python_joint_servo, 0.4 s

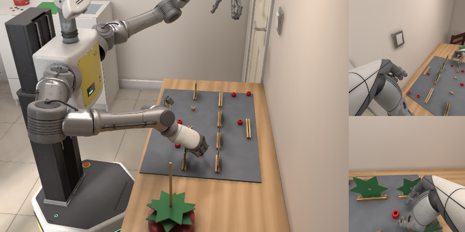R joints 82 89 -85 110 -105 37 -98, 620 -284 59, 14 49 -86, 94 -33 -3, 17, tips 15 27 135, 17 74 136, 7 47 80, -11 43 71. L joints 77 66 -18 81 106 -100 19, 639 331 350, -22 -37 -90, -86 52 0, 104, tips 9 10 133, 25 -112 135, 6 -113 135, -11 -113 131. Torso joints 530. Base. Camera 749 -1334 893, -16 82 -55, 98 19 -1
right.servo_j([1.430, 1.546, -1.483, 1.922, -1.828, 0.646, -1.718])
right.gripper.move(0.017)
right.move_thumb(0.015, 0.027, 0.135)
right.move_index(0.017, 0.074, 0.136)
right.move_middle(0.007, 0.047, 0.080)
right.move_ring(-0.011, 0.043, 0.071)
left.servo_j([1.339, 1.154, -0.316, 1.414, 1.852, -1.745, 0.340])
left.gripper.move(0.104)
left.move_thumb(0.009, 0.010, 0.133)
left.move_index(0.025, -0.112, 0.135)
left.move_middle(0.006, -0.113, 0.135)
left.move_ring(-0.011, -0.113, 0.131)
torso.move(0.530)
base.move(0.000, 0.000, 0.000)

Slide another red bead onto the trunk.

right.servo_j([1.418, 1.534, -1.485, 1.928, -1.880, 0.629, -1.710])
left.move_middle(0.007, -0.113, 0.135)
